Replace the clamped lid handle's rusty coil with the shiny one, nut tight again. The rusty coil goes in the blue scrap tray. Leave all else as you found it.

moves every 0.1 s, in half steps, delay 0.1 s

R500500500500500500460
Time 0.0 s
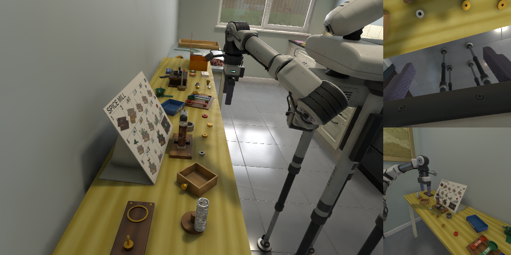C529 R541582460500600500507500600110e587554388

R489500497500502500460
R471500491500508500460
R444502483500514500500
R422502477500518500460
R408502472500520500468e455516516
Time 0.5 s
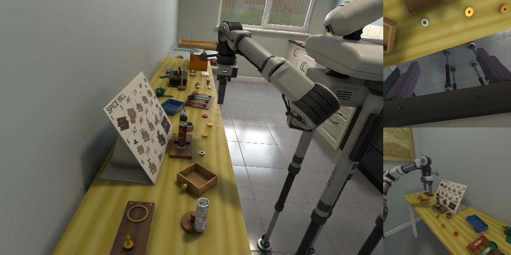C529 R530583456500600500516500599077e580557389

R401502470500522502500e454514520
R401500470499522502500e452514523
R404500471499522502500e451514527
R419502475499520502500e461510525
R442502482498514500500
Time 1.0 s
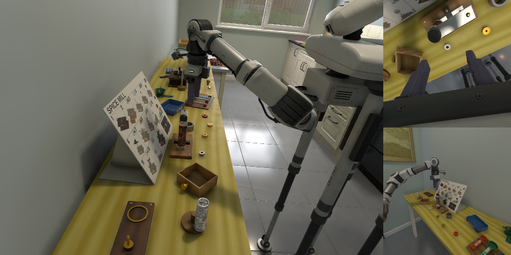C529 R505583449500600500535500594060e568561395

R466500490500508500500
R486500495500502502500
hold
hold
R500502502500502500490
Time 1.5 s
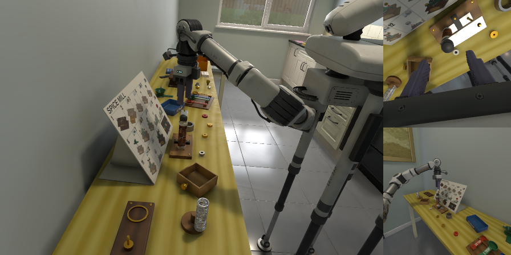C529 R501583447500600500538500592060e566562397

R500518502500510500500
R502536500500518500500
R503550497500522500500
R503556497500520500500
R502552500500512500500
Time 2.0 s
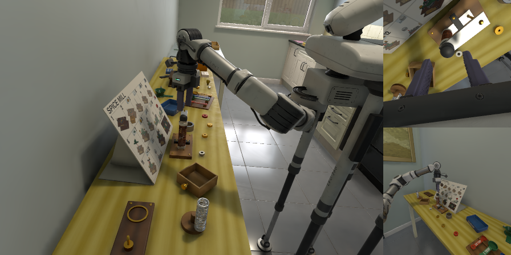C529 R501593447500600500551500586050e566568394

R500542500
R500524500
R500508500
hold
hold
R500510500500506500490e505496497
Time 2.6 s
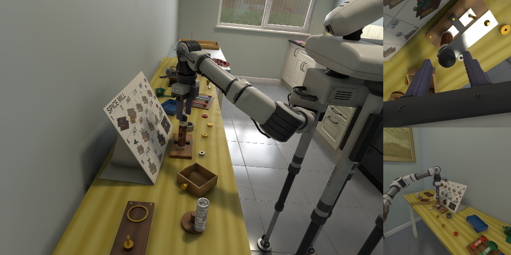C529 R501599447500600500553500585050e566571392

R502518500500510500460e507494496
R502512500500508500460e505498497
R500504500500502500460e502498500
R500500500500500500466
hold
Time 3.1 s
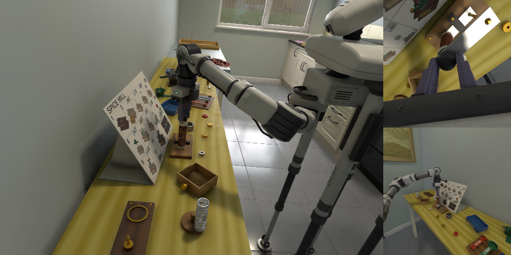C529 R501601447500600500557500582027e567570392

hold
R500500500500496500500
R500500500500472500500
R500500500500442500500
R500500500500414500500
R500500500500398500500
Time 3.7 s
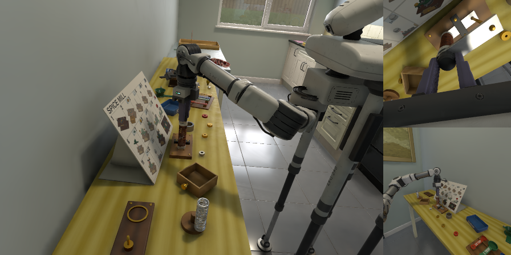C529 R501601447500600500521500598027e568567392

R500500500500390500500
R500500498500388500500e518458508
R500500498500388500500
R500500498500388500500e509480504
R501500498500388500500e502494501
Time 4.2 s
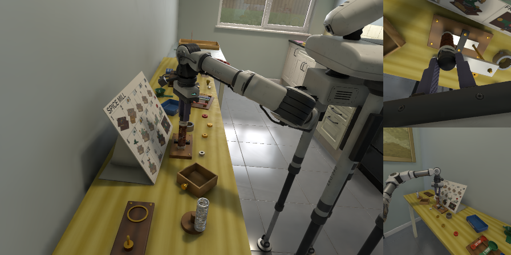C529 R501601447500600500435500576027e572559394

R501500498500388500500e500502500
R501500498500388500500e500500500
R501500498500388500500e500502498
R501500496500386500500e502498500
R503500497500386500500e498502500
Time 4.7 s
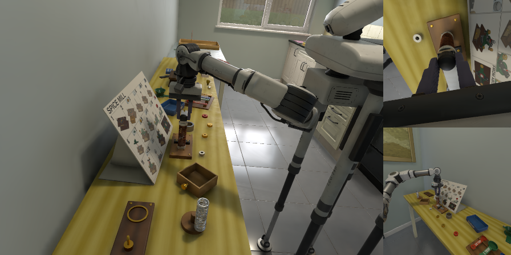C529 R501601448500600500401500483027e572559394

R503500497500388500500e500500500
R503500497500388500500e500504498
R503500497500388500500e502500500
R503500497500388500500e500502498
R503500497500388498500e501500498
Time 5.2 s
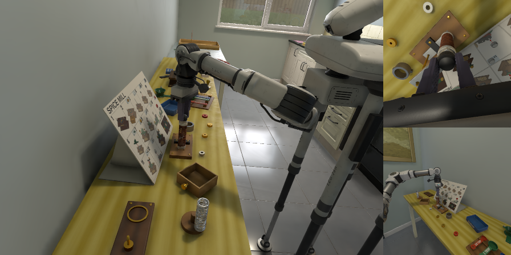C529 R501601447500600500474500403027e572559394

R504500499500388498500e500504498
R504500499500388498500e502500500
R504500499500388498500e501502498
R504500499500388500500e502500500
R504500499500388500500e500504498
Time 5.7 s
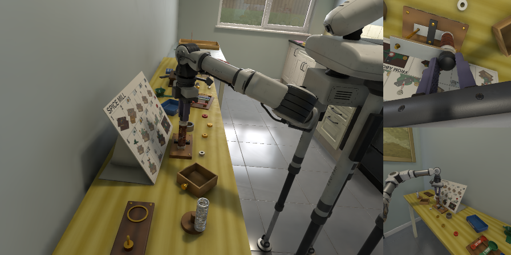C529 R501601447500600500570500429027e572559393

R504500499500388500500e502500500
R504500501500388500500e500502498
R502500501500388500500e500500500
R502500500500392500500
R502500500500406500500
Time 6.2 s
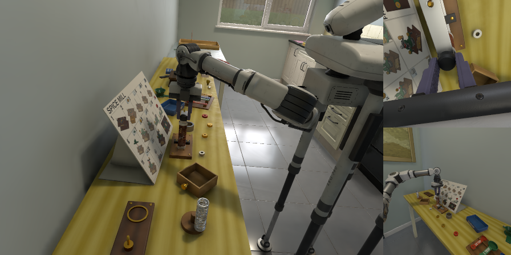C529 R501601447499600500597500523027e573558394

R502500500500426500500
R502500500500458500500
R502500500500484500500
hold
hold
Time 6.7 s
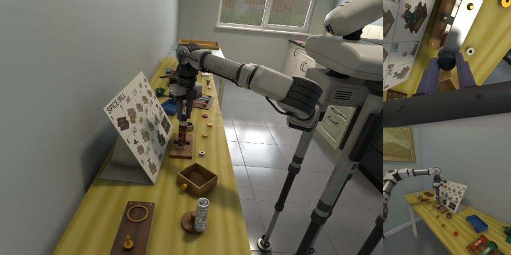C529 R501601447500600500583500556027e575553395

R500500500500502500513
hold
hold
hold
R500500500500506500500
R500498500500528500500
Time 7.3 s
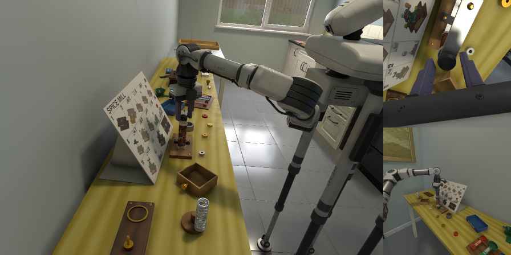C529 R501601447500600500583500555040e575554395

R500498500500556500500e487528491
R500498500500584500500
R500500502500602500500
R500500502500608500500
R500500500500610500500
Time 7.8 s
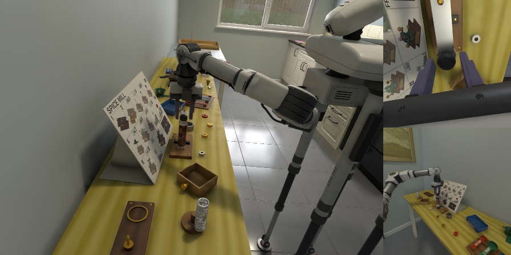C529 R501600447500600500600500491040e571562393

R500500500500610500500
R500500500500610500500
R500500500500612498500e494512500
R500500500500612498500
R500498500500610500500e502498500
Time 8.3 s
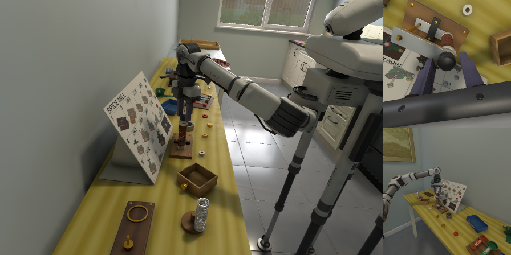C529 R501600447501600500544500410040e568568392

R500500500500610500500e504494499
R500500500500610500500e500500500
R500502500500610500500e502498500
R500500500500610500500
R500498500500610500500e502494501
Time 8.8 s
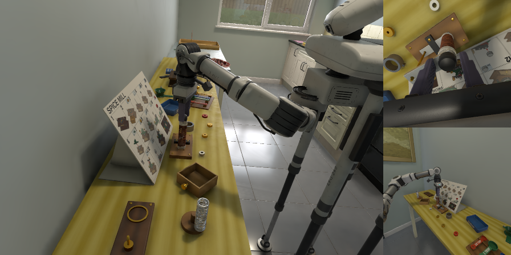C529 R502600447500600499438500421040e568568392

R500500500502612500500
R500500500500610500500e502496500
R500502500500610500500e504494499
R500500500500610500500e502498500
R500500500500612498500e502500500
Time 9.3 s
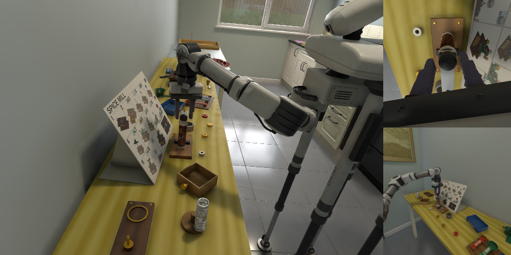C529 R501600447500600500400500502040e568567392

R500500500500612498500
R500500500500610500500e498502500
R498500500500610500500e504496499
R500498500500610500500e500500500
R500500500500610500500e502498500
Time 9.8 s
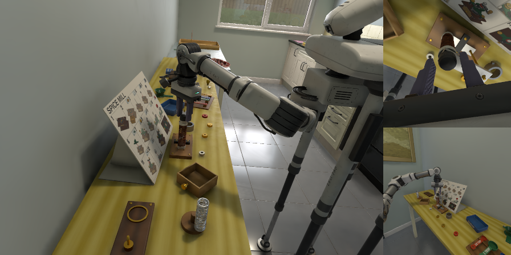C529 R501600447500600500459500591040e568568392

R500502500500610500500
R500502500500608500500
R500502500500594500500e493518498
R500504500500574498500e504488501
R500500500500542500500
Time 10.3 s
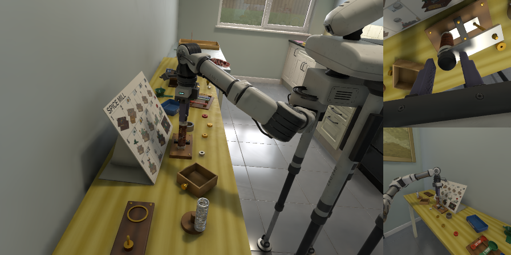C529 R501601447499600500540500592040e567569392

R500500500500514500500
hold
R500500500500500500460
hold
hold
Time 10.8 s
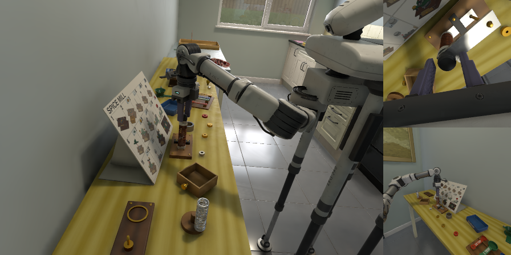C529 R501601447500600500551500586040e568569392

hold
hold
hold
R500502500500496500500
R500502500500472500500
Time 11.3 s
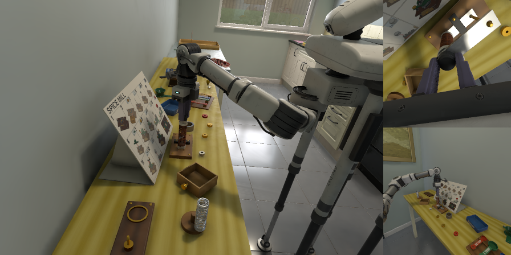C529 R501601447499600500550500586027e568569392

R500500500500442500500e511476503
R500500500500414500500
R500500500500396500500
R500500498500390500500
R500500498500388500500
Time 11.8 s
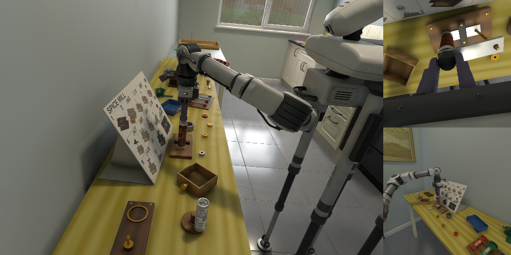C529 R501601447500600500474500597027e571561393

R500500498500386500500e507482504
R500500498500386500500e505488503
R501500498500388500500e500502498
R501500498500388500500
R501500498500388500500e498504499
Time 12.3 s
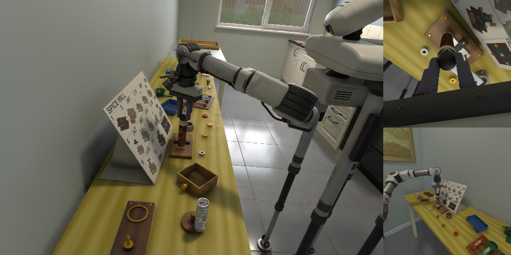C529 R501601448500600500404500527027e572558394

R501500496500388500500e500502500
R501500498500388500500e498508499
R503500497500386500500e502498500
R503500497500386500500e500504498
R503500497500388500500e502498500
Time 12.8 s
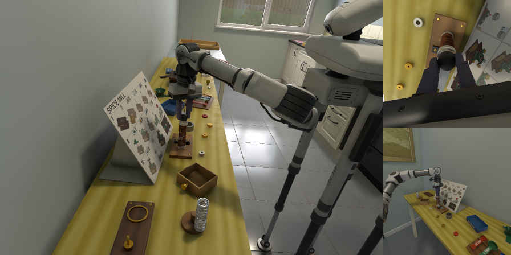C529 R501600447500600500428500430027e572559394

R503500497500388500500e500504498
R503500497500388498500e502496500
R503500497500388498500e500504498
R504500499500388500500e502498500
R504500499500388498500e500506498
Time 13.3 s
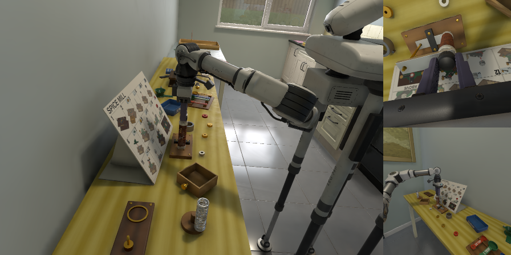C529 R501600447500600500523500403027e572558394

R504500499500388498500e502498500
R504500499500386500500e500504498
R504500499500386500500e502498500
R504500499500388500500e500504498
R502500500500388500500e502496501
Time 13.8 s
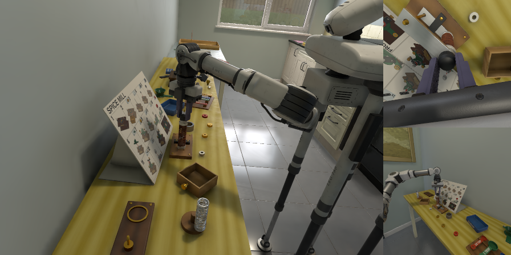C529 R501600447500600500592500462027e572559394

R502500501500388500500e502496501
R502500500500390500500e502496500
R502500500500406500500
R502500500500426500500
R502500500500458500500
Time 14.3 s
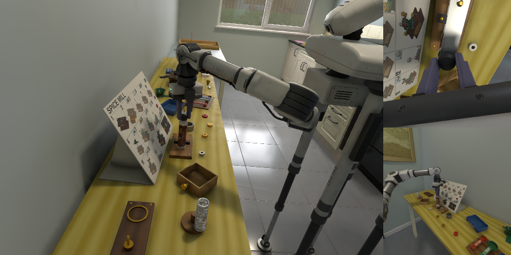C529 R501600447500600500585500552027e574555394

R500500500500484500500
hold
hold
R500500500500502500513
hold
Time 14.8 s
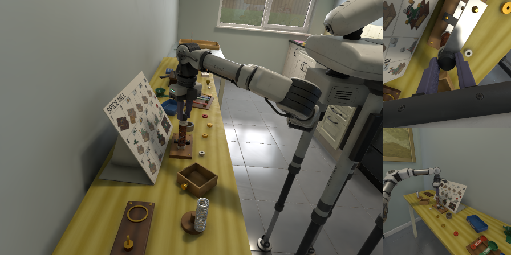C529 R501600447500600500578500563027e574555395

hold
R500500500500500500500
hold
hold
R500500500500504500500
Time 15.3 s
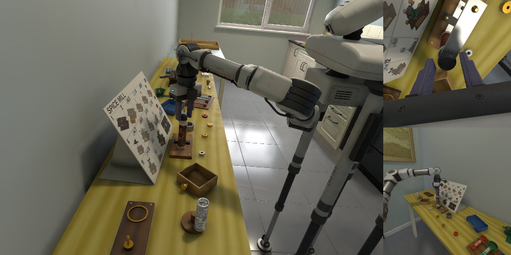C529 R501600447500600500578500563040e574555395

R500500500500528500500
R500498500500558500500
R500498500500586500500
R500498500500604500500e481542490
R500500502500610500500
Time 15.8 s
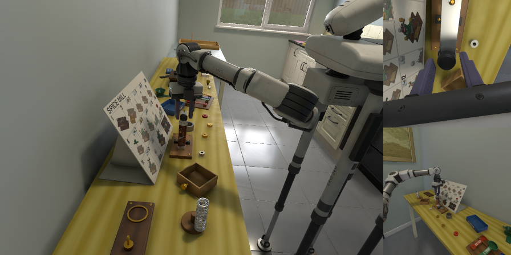C529 R501600447500600500600500498040e571561393

R500500500500612500500
R500500500500612500500
R500500500500612500500e492514500
R500500500500612500500e496504501
R502500500500612500500e494506501
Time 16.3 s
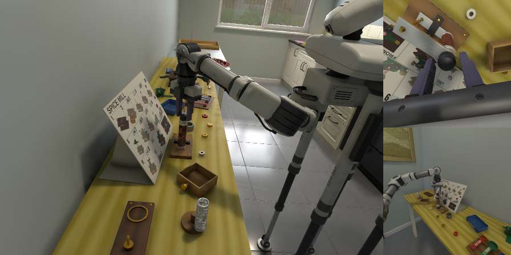C529 R501600447500600500558500419040e568567392

R500500500500612500500e500498500
R500500500500612500500
R500498500500612500500e502494501
R500502500500614500500
R500500500500614500500e500496502
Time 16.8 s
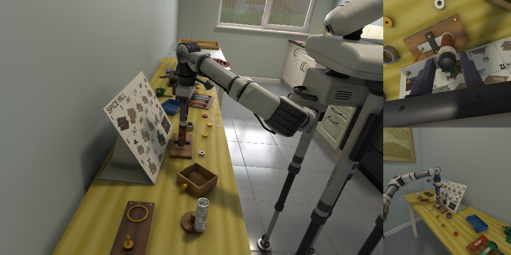C529 R502600447500600500450500413040e568567392

R500500500500612500500e499496502
R500498500500612500500e500500500
R500500500500612500500e500498500
R500502500500612500500
R500500500500612498500e502494501
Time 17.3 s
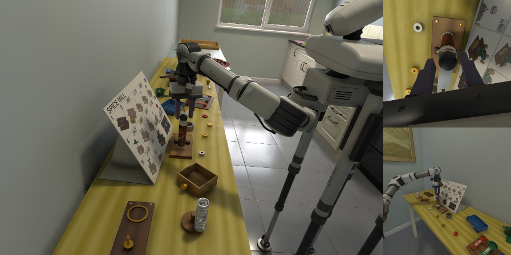C529 R502600447500600500401500489040e568568392

R500500500500612498500
R500498500500612500500e502496500
R500502500502614500500e504496499
R500500500500614500500e500500500
R500500500500612500500e500500500
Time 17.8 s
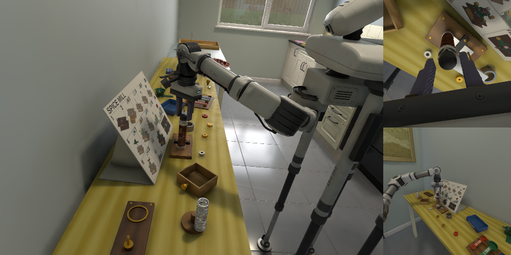C529 R502600447500600500440500580040e568567392

R498500500500612500500
R500500500500612500500e504496499
R500502500500610500500e504496499
R500502500500596500500
R500504500500574500500
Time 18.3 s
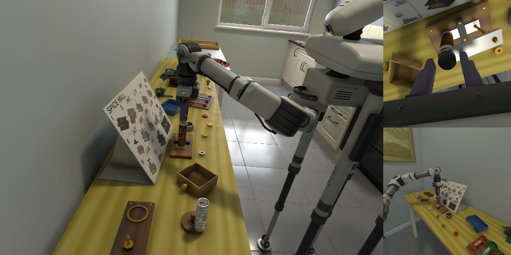C529 R501600447500600500540500591040e568568392

R500502500500542500500
R500500500
hold
R500500500500500500460
hold
hold
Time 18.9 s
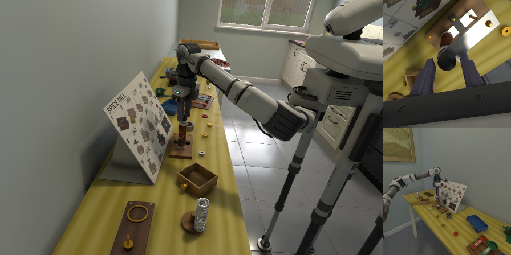C529 R501600447500600500551500586040e567570392

hold
hold
hold
R500500500500496500500
R500500500500472500500
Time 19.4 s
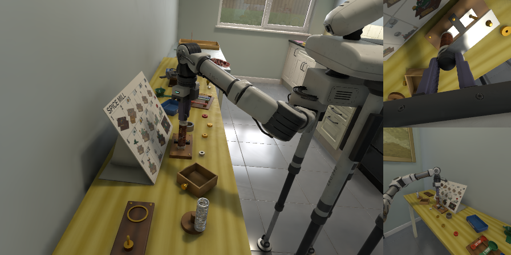C529 R501600447499600500550500586027e567570392

R500500500500442500500
R500500500500414500500
R500500500500396500500
R500500498500390500500e516460506
R500500498500388500500
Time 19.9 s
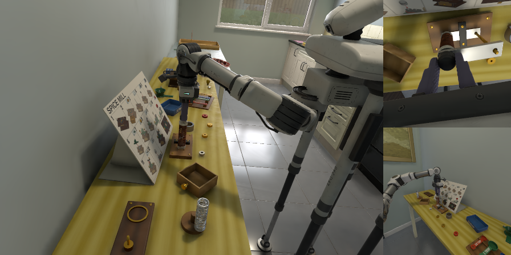C529 R501600447499600500475500597027e570563392

R500500498500388500500
R500500498500388500500e505486505
R501500498500386500500
R501500498500386500500e498502500
R501500498500388500500
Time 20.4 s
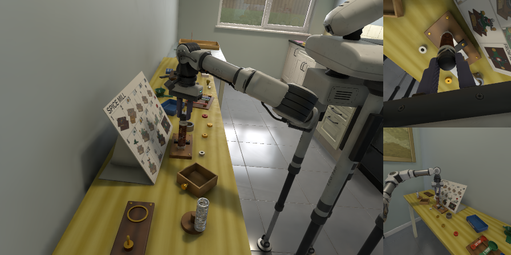C529 R501600448500600500404500527027e572558394

R501500498500388500500e498506499
R501500498500388500500e500502500
R503500497500388500500e497508497
R503500497500386500500
R503500497500386500500e500504498
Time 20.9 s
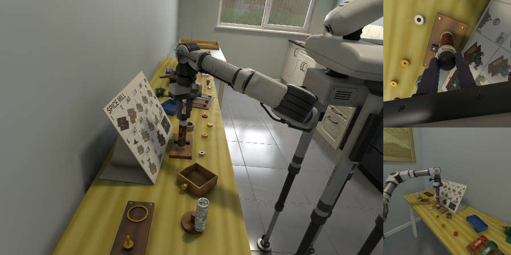C529 R501600447500600500428500431027e572558394

R503500497500388500500e500502500
R503500497500388498500e499508496
R503500497500388500500e502498500
R504500499500388500500e500504498
R504500499500388498500e502498500
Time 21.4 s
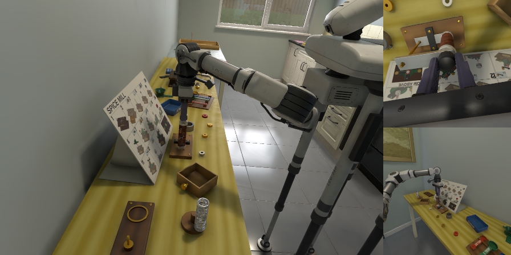C529 R501600447500600500533500406027e572559394

R504500499500388500500e500504498
R504500499500388500500e504498499
R504500499500388498500e500506498
R504500499500388500500e502498500
R502500500500388500500e500504498
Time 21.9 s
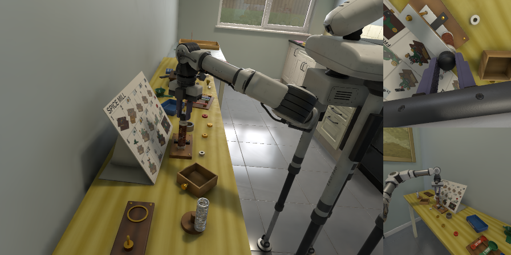C529 R501600447500600500595500470027e572559394

R502500500500386500500e502496500
R502500500500390500500
R502500500500406500500
R502500500500426500500
R502500500500456500500
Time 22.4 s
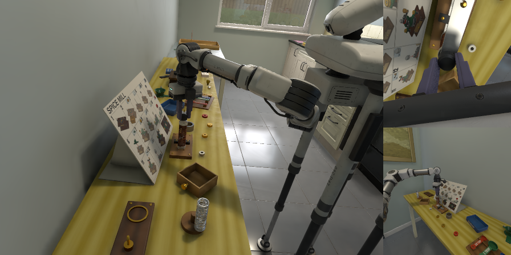C529 R501600447500600500582500557027e574554395

hold
hold
hold
R500500500500500500514
hold
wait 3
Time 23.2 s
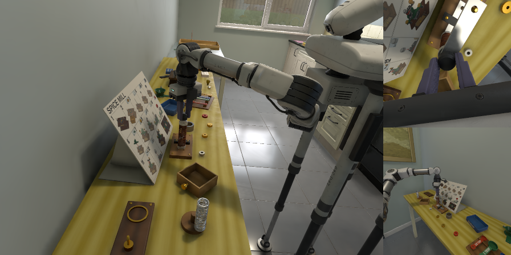C529 R501600447500600500578500563039e575553395

hold
R500500500500516500500
R500498500500544500500
R500498500500572500500
R500498500500596500500e483538490
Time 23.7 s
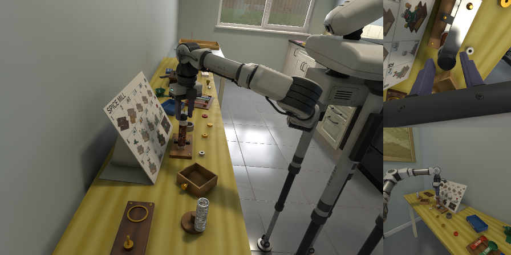C529 R501600447500600500590500544041e574555394

R500498502500608500500
R500500500500612500500
R500500500500612500500
R500500500500612500500
R500500500500612500500
